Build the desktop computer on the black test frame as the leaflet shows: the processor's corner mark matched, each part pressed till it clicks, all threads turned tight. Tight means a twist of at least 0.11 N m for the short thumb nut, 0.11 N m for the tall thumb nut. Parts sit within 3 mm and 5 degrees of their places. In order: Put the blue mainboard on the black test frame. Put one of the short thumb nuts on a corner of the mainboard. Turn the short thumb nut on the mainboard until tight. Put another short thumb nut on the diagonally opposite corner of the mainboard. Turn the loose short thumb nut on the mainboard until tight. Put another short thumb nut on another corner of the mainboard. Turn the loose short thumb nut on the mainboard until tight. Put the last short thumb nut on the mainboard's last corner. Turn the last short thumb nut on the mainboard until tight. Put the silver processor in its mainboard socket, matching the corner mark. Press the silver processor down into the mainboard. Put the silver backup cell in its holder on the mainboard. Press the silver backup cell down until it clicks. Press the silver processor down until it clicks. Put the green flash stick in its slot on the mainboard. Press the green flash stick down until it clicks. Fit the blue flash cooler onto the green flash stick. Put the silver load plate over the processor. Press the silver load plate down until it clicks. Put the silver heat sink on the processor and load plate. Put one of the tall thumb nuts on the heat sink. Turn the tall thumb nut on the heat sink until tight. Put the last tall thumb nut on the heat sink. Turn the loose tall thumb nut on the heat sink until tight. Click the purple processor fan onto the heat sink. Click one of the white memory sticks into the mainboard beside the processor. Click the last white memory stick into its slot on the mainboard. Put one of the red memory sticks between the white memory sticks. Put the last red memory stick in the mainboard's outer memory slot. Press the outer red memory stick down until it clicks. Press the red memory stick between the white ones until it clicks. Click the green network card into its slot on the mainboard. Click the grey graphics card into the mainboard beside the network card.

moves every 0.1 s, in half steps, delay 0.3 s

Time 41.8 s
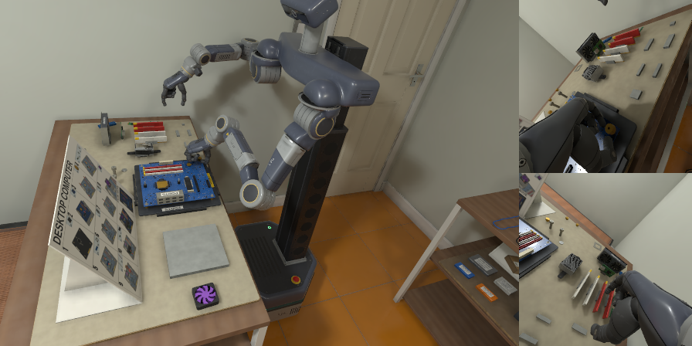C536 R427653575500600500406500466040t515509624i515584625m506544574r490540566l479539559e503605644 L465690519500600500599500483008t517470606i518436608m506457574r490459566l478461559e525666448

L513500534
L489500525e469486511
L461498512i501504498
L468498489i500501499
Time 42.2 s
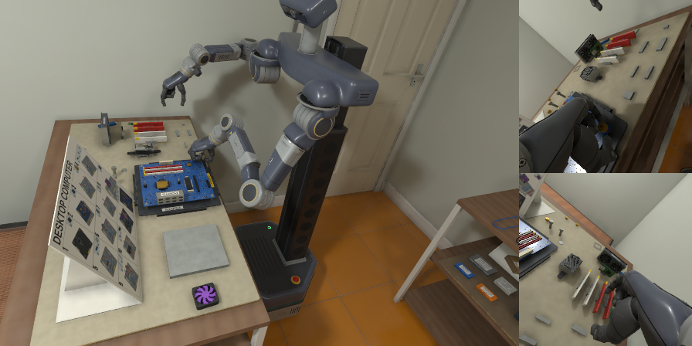C536 R427653575500600500406500466040t515509624i515584625m506544574r490540566l479539559e503605644 L467690525500600500599500483010t517470606i517433609m506457574r490459566l478461559e522665451

L493500474
L496500465i500500501
L491500461t496499500
L512500465t494497499
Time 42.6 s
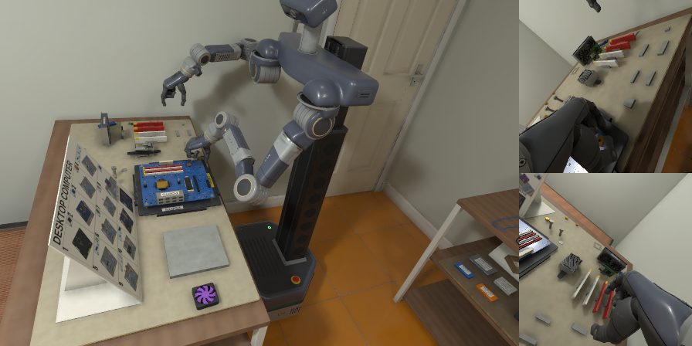C536 R428653575500600500406500466040t515509624i515584625m506544574r490540566l479539559e503605644 L462690525500600500598500483010t521471607i518436607m506457574r490459566l478461559e519663451

L536500478t493496498
L533500508t498498499
L514498527t501500500
L511498533e476492514
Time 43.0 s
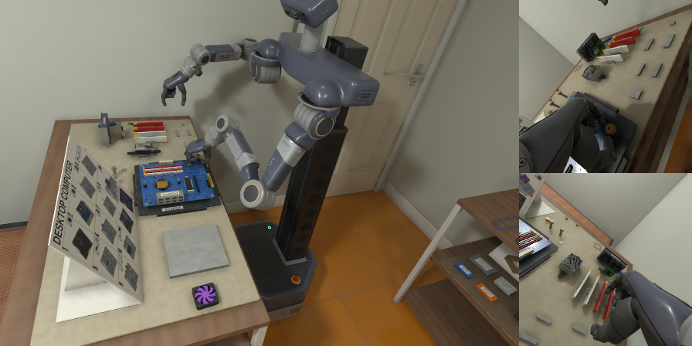C536 R427653575500600500406500466040t515509624i515584625m506544574r490540566l479539559e503605644 L465690519500600500599500483008t516470607i518436608m506457574r490459566l478461559e525666448

L513498534i500502499
L489500525i501504498
L461500512i500504498
L469498491i500501499
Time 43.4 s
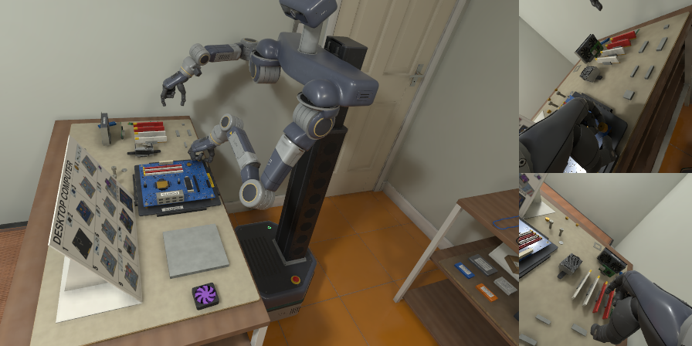C536 R427653575500600500406500466040t515509624i515584625m506544574r490540566l479539559e503605644 L467690525500600500599500483010t517470607i517433609m506457574r490459566l478461559e522665451

L493498474
L494498464
L491498461t496499499
L513500467t494497498
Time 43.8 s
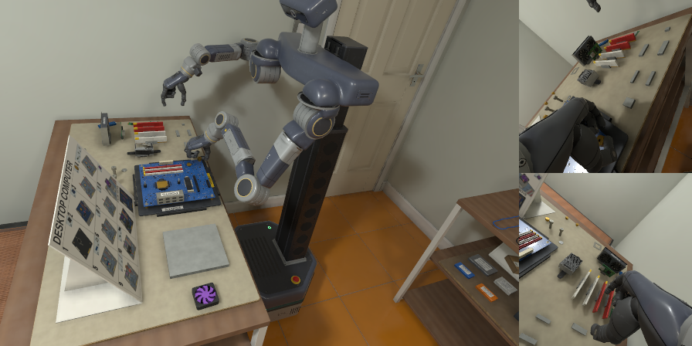C536 R428653575500600500406500466040t515509624i515584625m506544574r490540566l479539559e503605644 L462690525500600500598500483010t521471607i518436607m506457574r490459566l478461559e519664452

L537500480t494495497e532512488
L532500506t498498499
L513498525t501500500
L511498533i500500501
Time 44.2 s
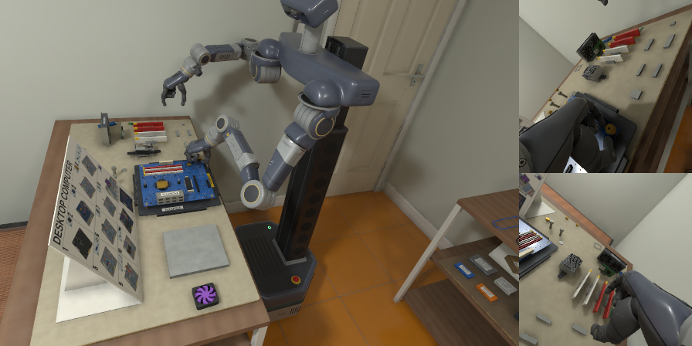C536 R427653575500600500406500466040t515509624i515584625m506544574r490540566l479539559e503605644 L465690519500600500599500483009t516470606i518436607m506457574r490459566l478461559e525666448

L513500534i500502500
L489500525
L461498512i501505498
L469498491i500501499
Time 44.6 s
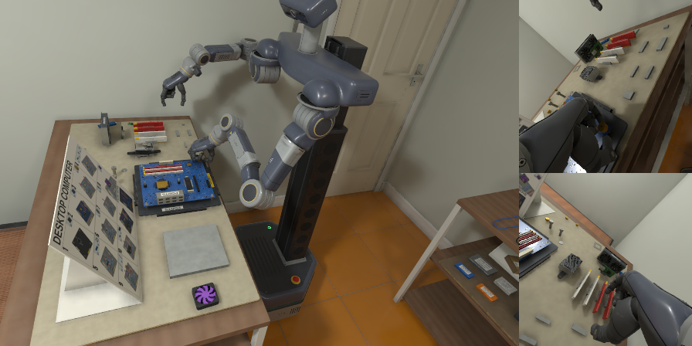C536 R427653575500600500406500466040t515509624i515584625m506544574r490540566l479539559e503605644 L467690525500600500599500483010t517470606i517433609m506457574r490459566l478461559e522665451

L493500474
L494500464
L491500461
L512500465t494497499e523506479
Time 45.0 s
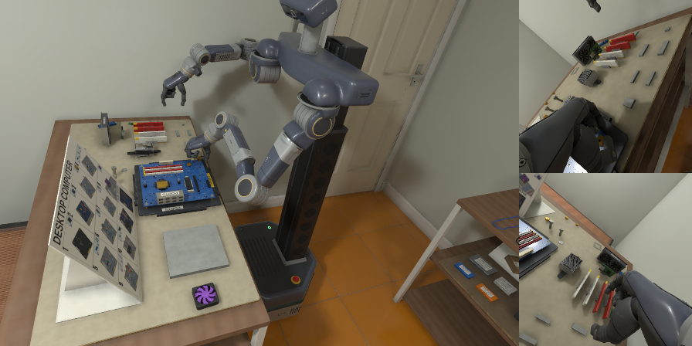C536 R428653575500600500406500466040t515509624i515584625m506544574r490540566l479539559e503605644 L462690525500600500598500483010t521471606i518436607m506457574r490459566l478461559e519664452

L536498478t493496498
L532500506t498498499
L514498527t501500500
L511498533
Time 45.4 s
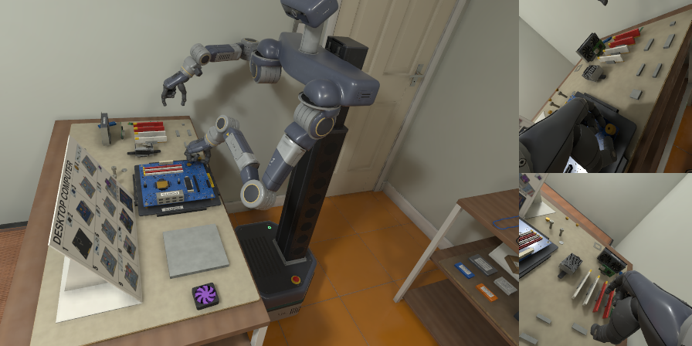C536 R427653574500600500406500466040t515509624i515584625m506544574r490540566l479539559e503605644 L465690519500600500599500483008t517470606i518436607m506457574r490459566l478461559e525666448

L513500534
L489500525
L460498510i501504499
L469498491i500501500
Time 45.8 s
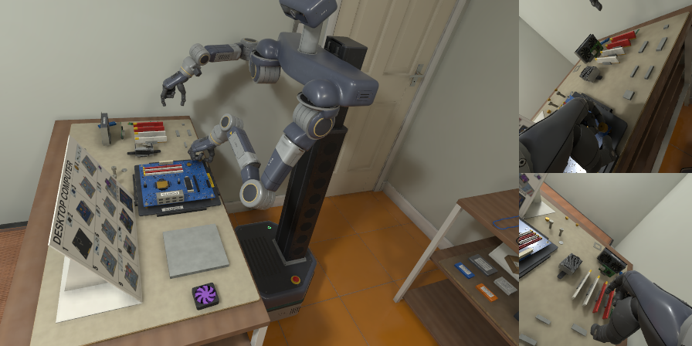C536 R427653575500600500406500466040t515509624i515584625m506544574r490540566l479539559e503605644 L467690525500600500599500483010t517470606i517433608m506457574r490459566l478461559e522666452

L493498474
L494500464
L489500462t496498499
L512498465t493497499e524506481
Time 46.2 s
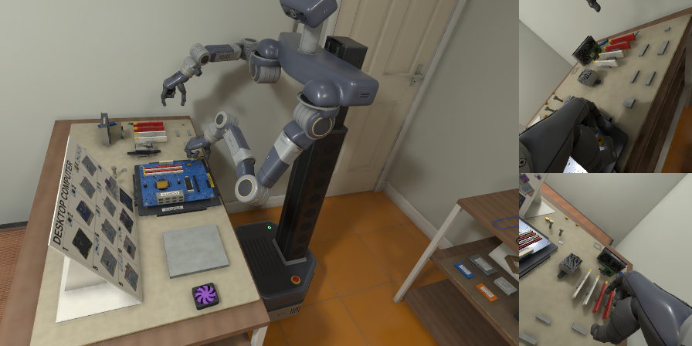C536 R428653575500600500406500466040t515509624i515584625m506544574r490540566l479539559e503605644 L462690525500600500598500483010t521472607i518436608m506457574r490459566l478461559e520664452

L535500477t492495497e533512485
L534500505
L513498525t501500500
L511498533
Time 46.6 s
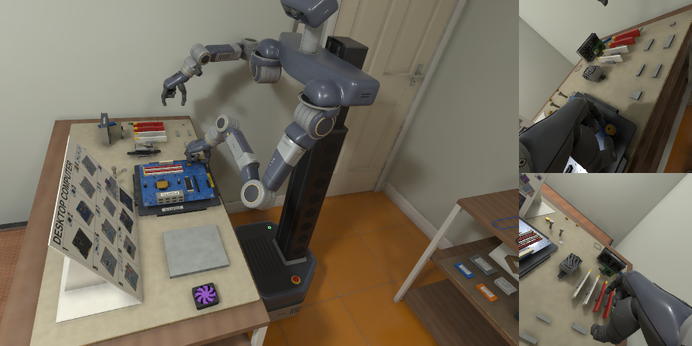C536 R428653575500600500406500466040t515509624i515584625m506544574r490540566l479539559e503605644 L465690519500600500599500483008t516470606i518436608m506457574r490459566l478461559e525666448

L515500533
L490500527
L461498512i501505498
L469498491i500501499
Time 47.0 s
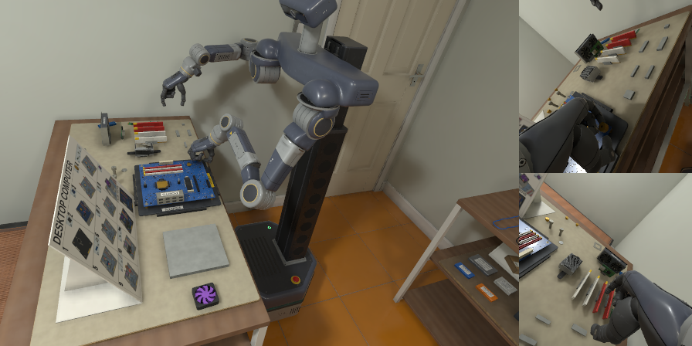C536 R427653575500600500406500466040t515509624i515584625m506544574r490540566l479539559e503605644 L467690525500600500599500483010t517470606i517433609m506457574r490459566l478461559e523666452

L494500475
L511500475i500499501
L515498479500494500500
L512494486500474500500t495500499
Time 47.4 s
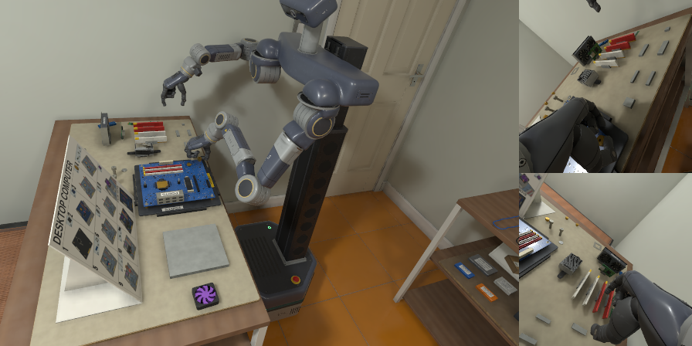C536 R428653575500600500406500466040t515509624i515584625m506544574r490540566l479539559e503605644 L462690525500600500598500483009t521471607i518436607m506457574r490459566l478461559e520664452

L508490498500452500500e478498534
L505492504500442500500e467494546
L504496502498440501500t501500501e469494549
L504498500498440501500t501500501
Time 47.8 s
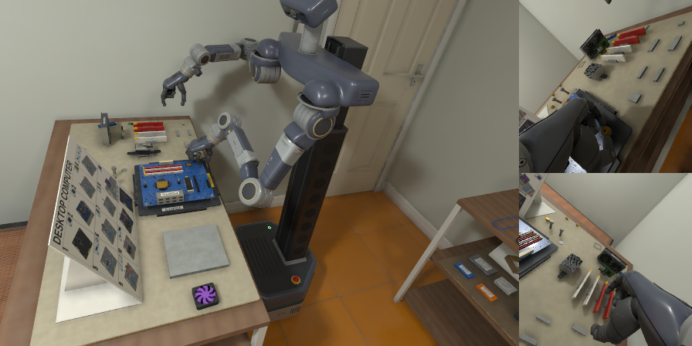C536 R428653574500600500406500466040t515509624i515584625m506544574r490540566l479539559e503605644 L464689522500600500600500502009t517470606i518435608m506457574r490459566l478461559e520665455

L503498498500444500500
L503500498500464500500
hold
hold
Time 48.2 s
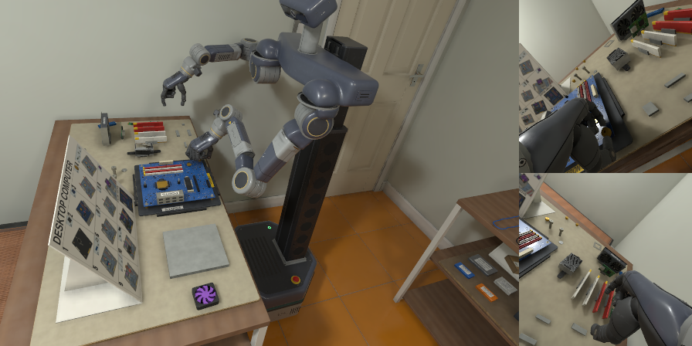C536 R428653575500600500406500466040t515509624i515584625m506544574r490540566l479539559e503605644 L465689523500600500589500545009t517470607i518435608m506457574r490459566l478461559e515664466

Lt500496500i500505500
Lt500495500
Lt500497500i501506500
Lt500502499
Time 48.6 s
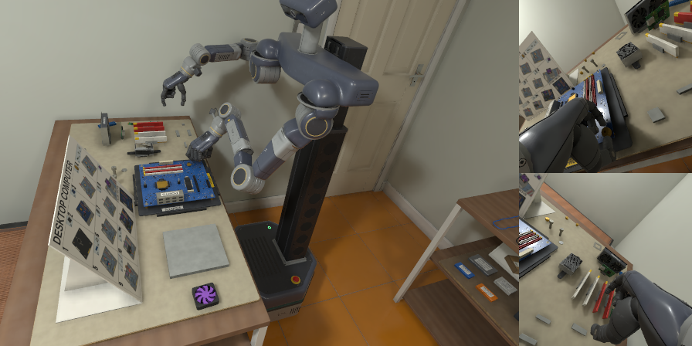C536 R428653575500600500406500466040t515509624i515584625m506544574r490540566l479539559e503605644 L465689523500600500586500550008t518470607i518436608m506457574r490459566l478461559e514664467

Lt501490494i502511493m500500498r500500499l501500499
Lt503479487i504520485m500500497r500500497l501500497
L503498501501504502500t504471481i506525479m500500497
L503498501501524502500m500500497r500500497l501500497
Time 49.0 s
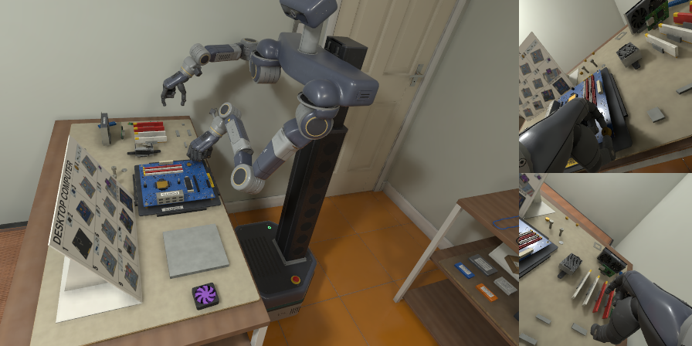C536 R428653575500600500406500466040t515509624i515584625m506544574r490540566l479539559e503605644 L465689523500600500586500550004t517469606i518441608m506457574r490459566l479461559e514664467

L500498500500544500500t504471480i506527478m500500497r500500497e514502461
L500500500500554500500i507527478m500500497l500500498
L500500500500556500500i507527477m500500497r500500497l500500498
L500500500500558500500
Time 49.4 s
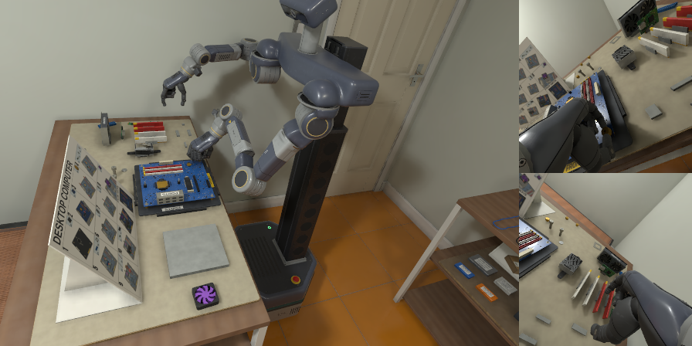C536 R428653575500600500406500466040t515509624i515584625m506544574r490540566l479539559e503605644 L465688523500600500594500535003t518467607i518440609m506457570r490460562l479461556e516665463

L498500501500558500500i507528477m500500497r500499497l500499498e517498455
L498500501500556500500
L499500503500556500500m500500497r500499498l500499498
L499500503500556500500
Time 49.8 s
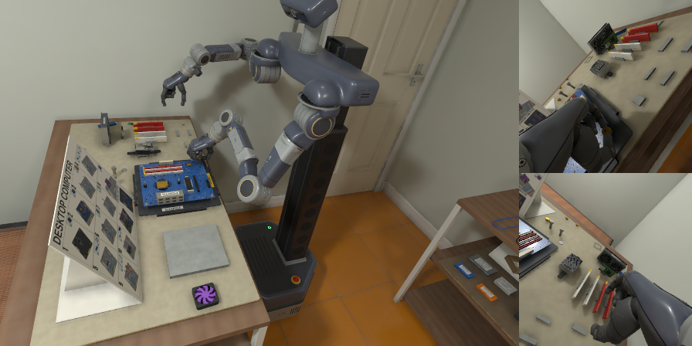C536 R428653575500600500406500466040t515509624i515584625m506544574r490540566l479539559e503605644 L464688522500600500600500493003t520467607i518440609m506457567r490460559l479460553e521665453

L500500504502558499500
L502500503501558497500m500499499r500499499l500499499e491476461
L503500505500556500500
L503500505500556500500
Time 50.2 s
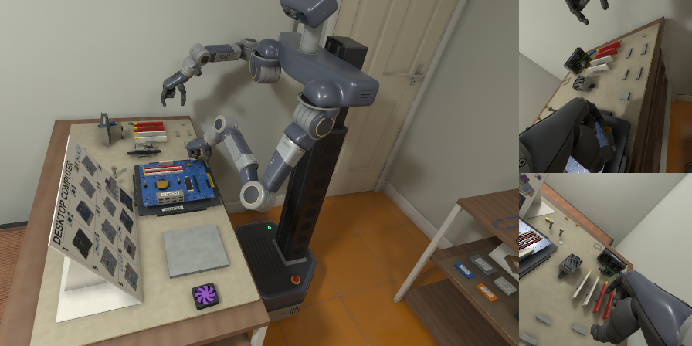C536 R428653575500600500406500466040t515509624i515584625m506544574r490540566l479539559e503605644 L464688522500600500588500452002t522466606i518441609m506457564r490459557l478459551e523663445

L503500505500558500500
L503500505500558500500
L505500504499558498500
L505502504499558498500
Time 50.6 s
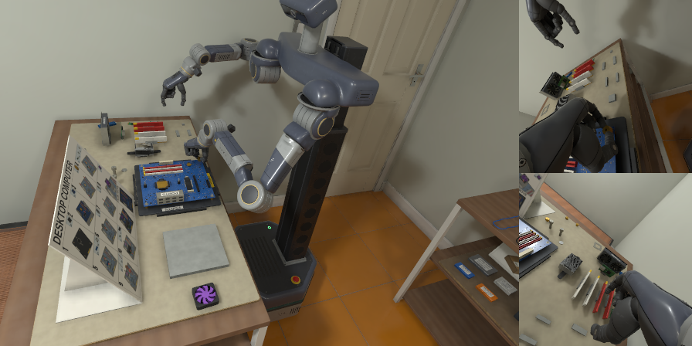C536 R428653575500600500406500466040t515509624i515584625m506544574r490540566l479539559e503605644 L463688522499600500560500420002t524465606i518440609m506456563r490458556l478458551e519657438

L505502504502554499500t496474480i507528476m500499500r499499499
L507500503502534499500e479482501
hold
hold
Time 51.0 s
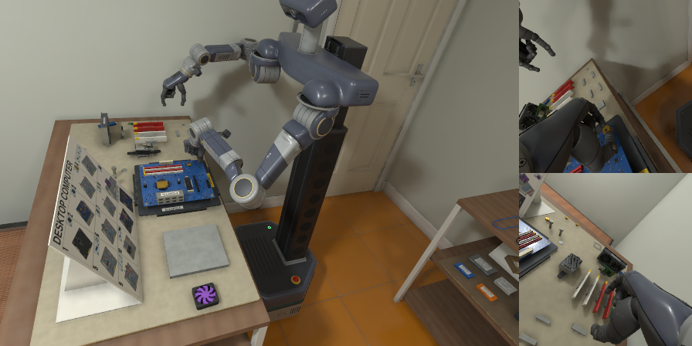C536 R428653575500600500406500466040t515509624i515584625m506544574r490540566l479539559e503605644 L463688523500600500523500403002t524465607i518440609m506455563r490458556l478458551e513651437

L508500502500502500500
hold
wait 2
Lt498485491i504517489
Lt501500500i500501500
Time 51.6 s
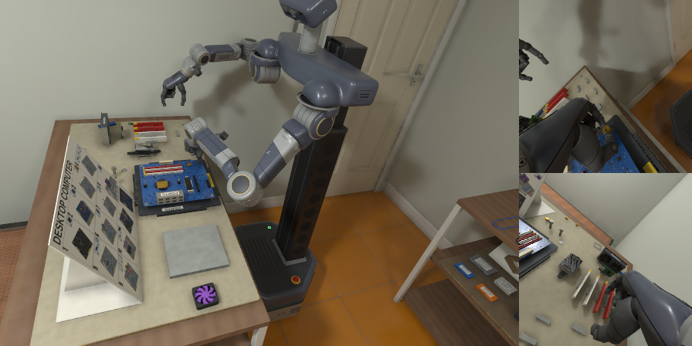C536 R428653575500600500406500466040t515509624i515584625m506544574r490540566l479539559e503605644 L463688523499600500519500402002t524465607i518440609m506455563r489457556l478458551e512650437

Lt500501500i500498500
Lt500503500i500497500
L504500500t500504501i500496500
L502500499t500504501i499496500
Lt499502500m500501502r500501502l500501501
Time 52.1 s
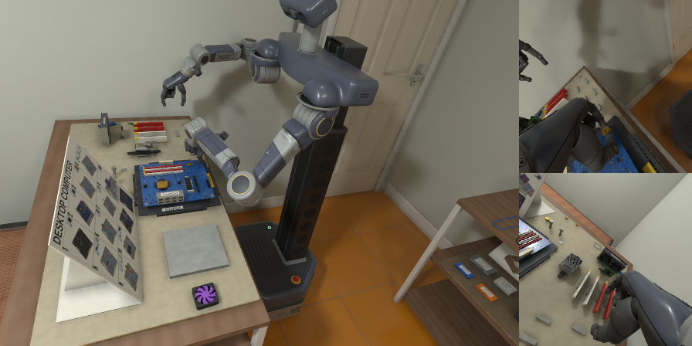C536 R428653575500600500406500466040t515509624i515584625m506544574r490540566l479539559e503605644 L464688523500600500518500402005t524467607i518438609m506455563r489457556l478458551e512650437

Lt496501499i500499499m500501505r500501504l500501504
Lt495500499i500501499m500500506r501503504l501502506
Lm500500506r500500505l501500504
Lt497500500m500500505r500500503l500500502
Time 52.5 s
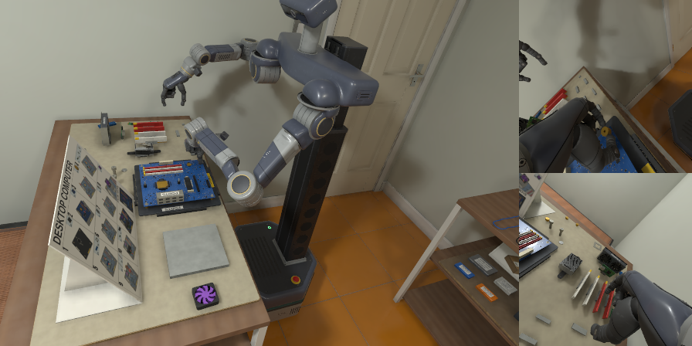C536 R428653575500600500406500466040t515509624i515584625m506544574r490540566l479539559e503605644 L464689523500600500518500402010t523470607i517435609m506456565r490458558l478459552e512650437

Lm500501505r500500502l500500502
Lm500500502r500500502
L502494499m500500502r500500502
L502482499r500500502l501500501
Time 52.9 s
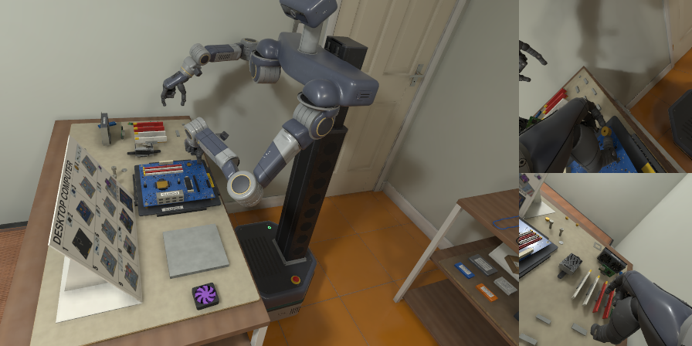C536 R428653575500600500406500466040t515509624i515584625m506544574r490540566l479539559e503605644 L464689523500600500518500402009t518471607i517436608m506456572r490459562l478460557e512650437

L502474499r500500502l501500501
L504474500
L504480500r500501501l500501501
L502490499r500501501
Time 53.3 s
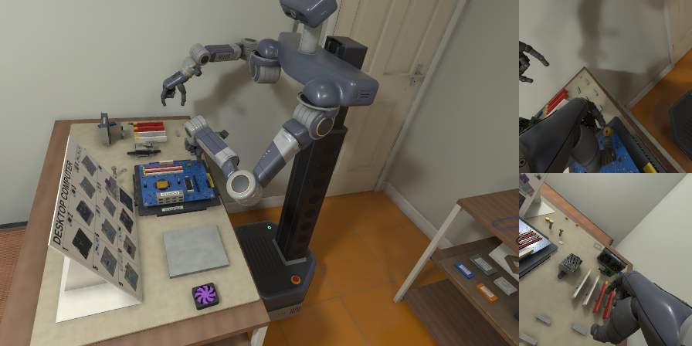C536 R428653575500600500406500466040t515509624i515584625m506544574r490540566l479539559e503605644 L464685523500600500518500402009t518471607i517436608m506456574r490459565l479460558e511649437

L502496499
hold
hold
hold
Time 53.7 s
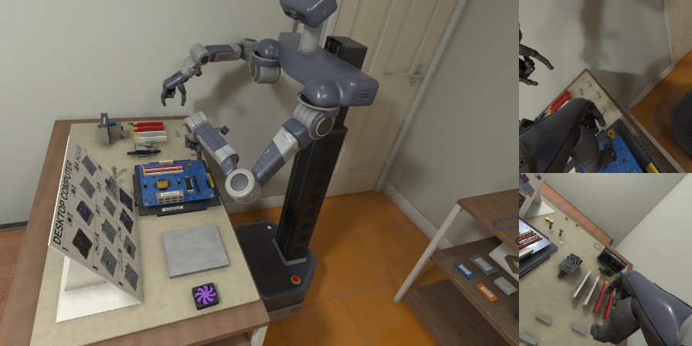C536 R428653575500600500406500466040t515509624i515584625m506544574r490540566l479539559e503605644 L464683523500600500518500402009t518471607i517436608m506456574r490460566l478461559e510648436

hold
hold
Ri500501500
Rt500495501i500506501
Rt500487501i500514500
Rt500482499i500518498
Rt500485498i500514498
Rt500491498
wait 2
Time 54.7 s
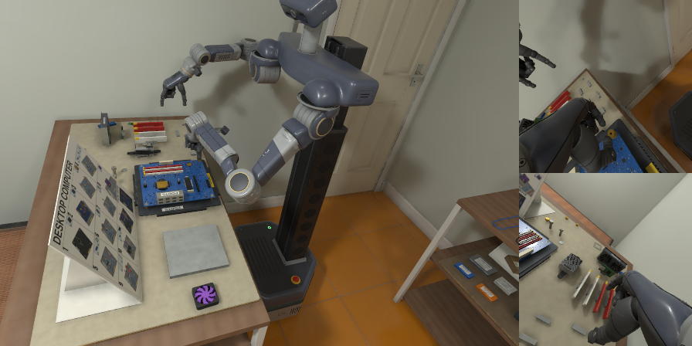C536 R428653575500600500406500466063t515494625i515601625m506544574r490540566l479539559e503605644 L464683523500600500518500402009t518471607i517436608m506456574r490460566l478461559e510648436

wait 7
L502498499
L502486499
L502472496
L508450481500492500500
L511434461500482500500
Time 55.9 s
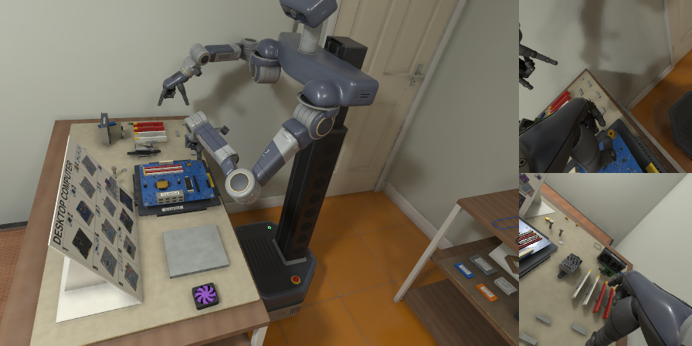C536 R428653575500600500406500466071t515488623i515605624m506544574r490540566l479539559e503605644 L464682523500600500518500402009t518471607i517436608m506456574r490460566l478461559e510648436

L516444430500470500500e536488451
L524466404500458500500e566502439
L528478387500452500500e588514440
L528480380499448498500
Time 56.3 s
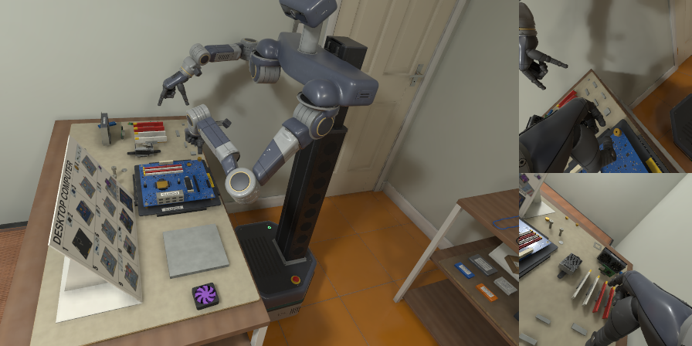C536 R428653575500600500406500466071t515488623i515605624m506544574r490540566l479539559e503605644 L465671517500600500527500404009t518471607i517436608m506456574r490460566l478461559e513645430

L527480379499446498500
L527480379500446500500
L529480378500448500500e598510481
L529480378499448498500e591502485
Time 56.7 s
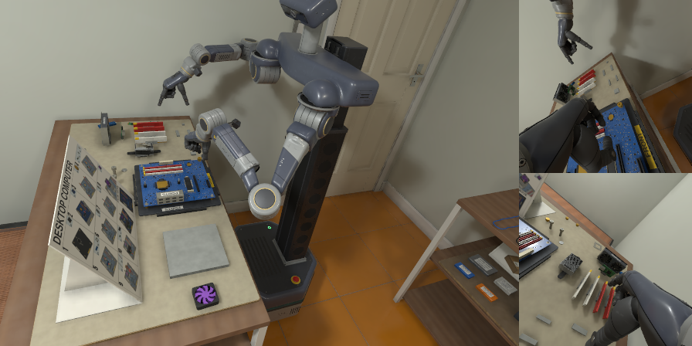C536 R428653575500600500406500466071t515488623i515605624m506544574r490540566l479539559e503605644 L470666492500600500561500421009t518471607i517436608m506456574r490460566l478461559e534649418

L529480378499446498500e582502493
L529482378499446498500e574502500
L527482379499446498500e567498502
L527480379499446498500e556496504
